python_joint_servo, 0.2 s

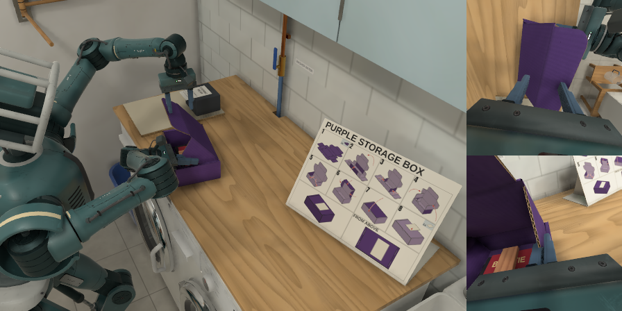R joints 98 -19 -113 90 -150 95 118, 480 164 91, 95 3 -30, 3 -100 0, 2. L joints 127 48 -106 90 -67 101 -48, 466 269 236, 3 0 -100, -100 -1 -3, 58. Torso joints 340. Base. Camera 273 -947 980, 23 76 -61, 96 -29 0
right.servo_j([1.709, -0.330, -1.965, 1.569, -2.623, 1.652, 2.055])
right.gripper.move(0.002)
left.servo_j([2.213, 0.843, -1.847, 1.574, -1.166, 1.762, -0.844])
left.gripper.move(0.058)
torso.move(0.340)
base.move(0.000, 0.000, 0.000)

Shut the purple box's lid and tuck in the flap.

right.servo_j([1.708, -0.324, -1.955, 1.566, -2.607, 1.641, 2.045])
right.gripper.move(0.000)
left.servo_j([2.181, 0.880, -1.858, 1.644, -1.193, 1.716, -0.817])
